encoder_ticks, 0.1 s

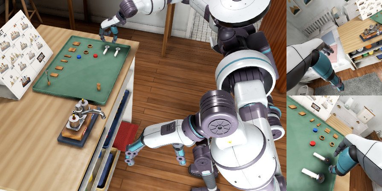R joints 116 72 -85 112 57 -67 56, 747 -393 902, 0 -1 -100, 99 -16 0, 24, tips 21 27 153, 23 89 154, 8 54 93. L joints 15 78 72 104 87 -108 3, 451 679 1229, 1 0 -100, -100 0 -1, 119, tips 21 14 152, 30 -130 154, 6 -130 154. Torso joints 348. Camera 505 1171 1927, 0 -73 -68, -100 -6 6
3367,2862,1079,3324,2699,1288,2685,24,21,27,153,23,89,154,8,54,93,2222,2939,2869,3231,3043,822,2084,119,21,14,152,30,-130,154,6,-130,154,348

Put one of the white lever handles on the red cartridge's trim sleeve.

3353,2846,1077,3318,2681,1295,2700,24,22,27,153,22,88,154,8,55,94,2223,2939,2869,3231,3043,822,2084,119,21,14,152,30,-130,154,6,-130,154,348
